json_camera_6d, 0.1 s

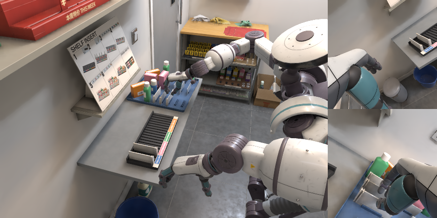R 42 -110 1609, -25 72 65, -91 -41 11, 12, tips 21 42 153, 30 74 154, 5 74 154. L 75 256 837, 0 80 61, 95 20 -26, 119, tips 22 14 152, 30 -130 154, 6 -130 154. Base. Camera 972, 0 -80 -61
{"right": {"position": [0.042, -0.110, 1.609], "rotation": [-0.344, 0.561, -0.753, -0.906, -0.409, 0.108], "gripper": 0.012, "thumb": [0.021, 0.042, 0.153], "index": [0.030, 0.074, 0.154], "middle": [0.005, 0.074, 0.154]}, "left": {"position": [0.075, 0.256, 0.837], "rotation": [0.326, -0.573, 0.752, 0.946, 0.196, -0.260], "gripper": 0.119, "thumb": [0.022, 0.014, 0.152], "index": [0.030, -0.130, 0.154], "middle": [0.006, -0.130, 0.154]}, "base": [0.000, 0.000, 0.000]}

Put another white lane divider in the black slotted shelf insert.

{"right": {"position": [0.041, -0.097, 1.620], "rotation": [-0.343, 0.562, -0.753, -0.906, -0.410, 0.107], "gripper": 0.006, "thumb": [0.021, 0.046, 0.153], "index": [0.030, 0.072, 0.154], "middle": [0.005, 0.071, 0.154]}, "left": {"position": [0.075, 0.255, 0.837], "rotation": [0.326, -0.573, 0.752, 0.946, 0.196, -0.260], "gripper": 0.119, "thumb": [0.022, 0.014, 0.152], "index": [0.030, -0.130, 0.154], "middle": [0.006, -0.130, 0.154]}, "base": [0.000, 0.000, 0.000]}
